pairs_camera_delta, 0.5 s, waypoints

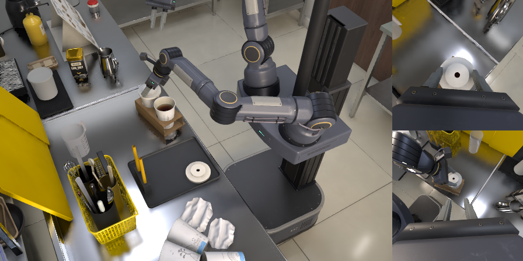R -159 -425 1539, -19 93 31, -93 -27 26, 30. L -199 -181 1583, -47 42 78, 37 -70 61, 72. Base. Camera 2009, -2 -66 -75

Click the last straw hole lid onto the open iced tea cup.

R: position x=+0 y=+0 z=+0 | L: position x=+27 y=-11 z=-47 rotation rx=-0.2 ry=-0.5 rz=-1.2 grip=+1 | base forward=+0 left=+0 turn_left=+0.0
